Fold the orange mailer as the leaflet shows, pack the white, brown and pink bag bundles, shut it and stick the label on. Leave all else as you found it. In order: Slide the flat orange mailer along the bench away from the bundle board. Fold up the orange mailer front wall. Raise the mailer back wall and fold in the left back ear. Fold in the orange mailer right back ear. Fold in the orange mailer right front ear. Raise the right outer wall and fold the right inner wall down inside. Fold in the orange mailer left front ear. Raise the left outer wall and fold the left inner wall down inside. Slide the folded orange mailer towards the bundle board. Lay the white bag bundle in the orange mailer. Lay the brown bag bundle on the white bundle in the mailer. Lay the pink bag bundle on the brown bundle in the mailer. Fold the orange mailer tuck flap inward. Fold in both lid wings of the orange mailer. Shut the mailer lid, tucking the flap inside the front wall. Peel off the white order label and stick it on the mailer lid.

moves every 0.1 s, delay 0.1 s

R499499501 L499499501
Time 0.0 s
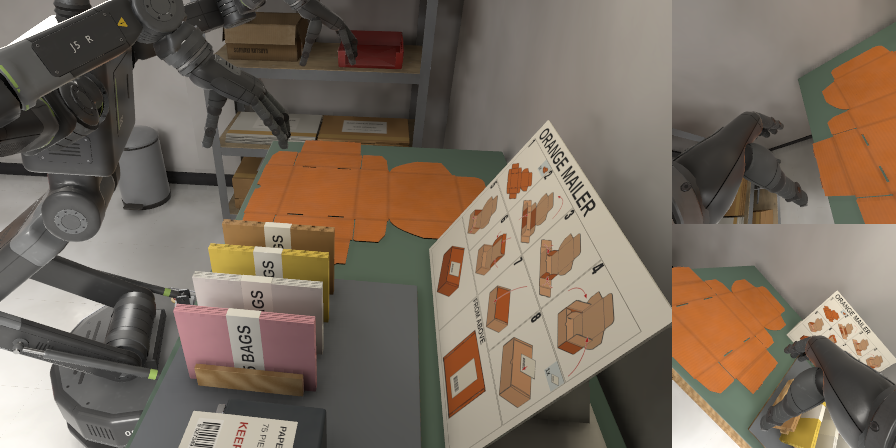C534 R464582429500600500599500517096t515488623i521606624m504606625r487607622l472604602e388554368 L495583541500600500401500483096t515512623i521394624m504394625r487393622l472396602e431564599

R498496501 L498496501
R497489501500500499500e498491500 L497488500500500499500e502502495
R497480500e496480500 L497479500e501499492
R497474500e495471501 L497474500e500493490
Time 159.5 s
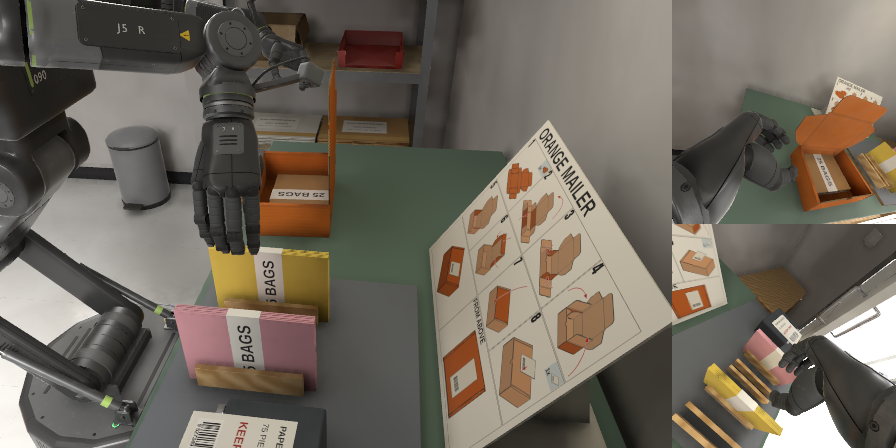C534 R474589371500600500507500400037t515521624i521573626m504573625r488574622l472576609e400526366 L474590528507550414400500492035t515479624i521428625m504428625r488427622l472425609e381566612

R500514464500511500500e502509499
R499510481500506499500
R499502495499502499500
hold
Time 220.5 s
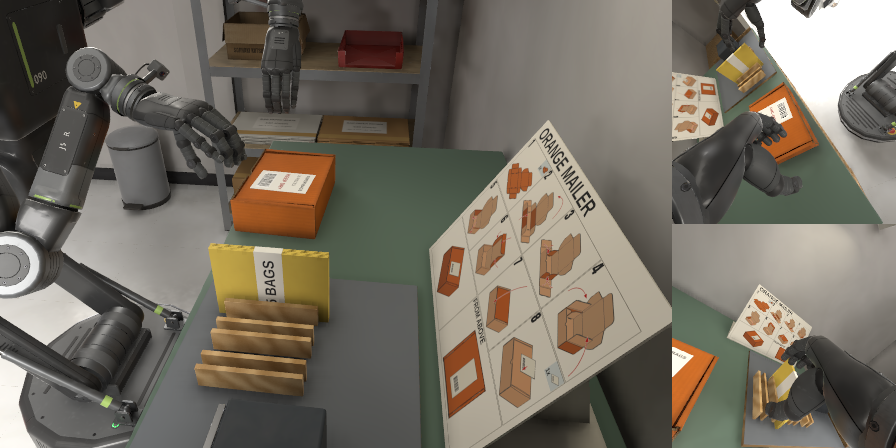C534 R454589421547587482581450468070t515504624i521589625m504589625r487590621l473592608e384615389 L469589503499597526508475596067t515494624i521412626m504412625r487412621l473410609e425519571

L503488520
hold
L499499499
hold
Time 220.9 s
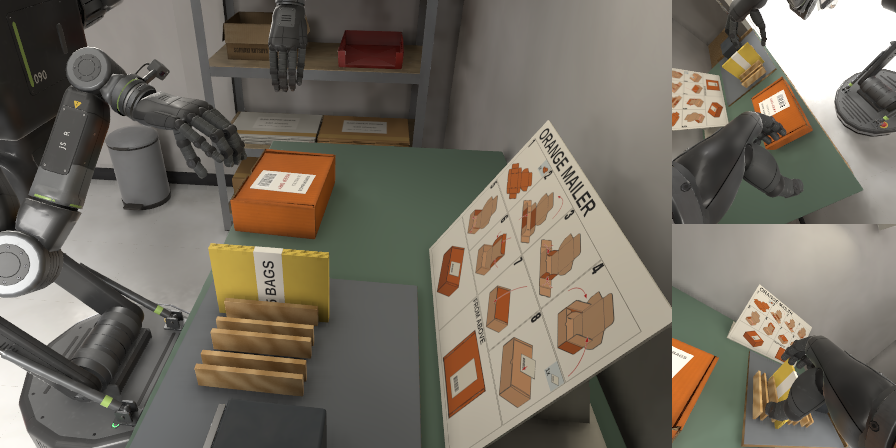C534 R454589421547587482581450468070t515504624i521589625m504589625r487590621l473592608e384615389 L471583514499597525508475596074t515497624i521409626m504409625r487408621l473407608e422519577

hold
hold
hold
hold
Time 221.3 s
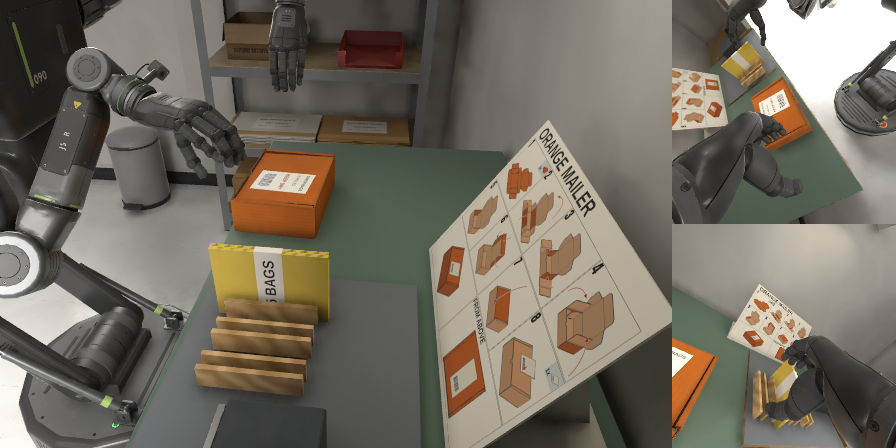C534 R454589421547587482581450468070t515504624i521589625m504589625r487590621l473592608e384615389 L471583514499597526508474596074t515497624i521409626m504409625r487408621l473407608e422519576

hold
hold
hold
hold
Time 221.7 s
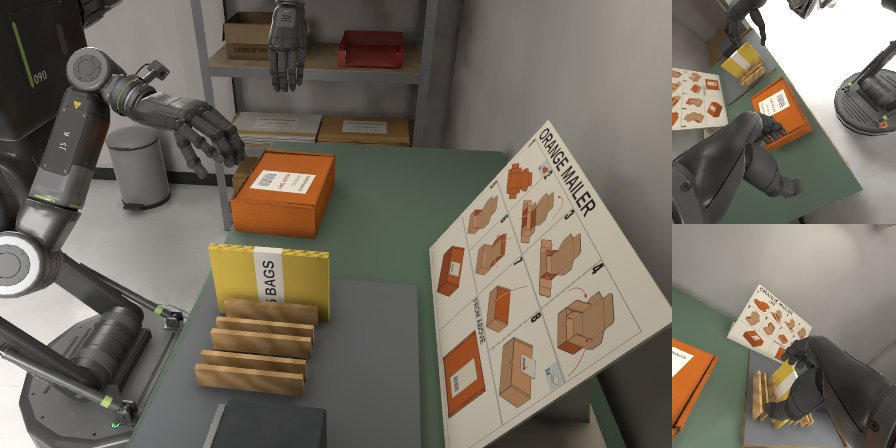C534 R454589421547587482581450468070t515504624i521589625m504589625r487590621l473592608e384615389 L471583514499597526508474596074t515497624i521409626m504409625r487408621l473407608e422519576

done
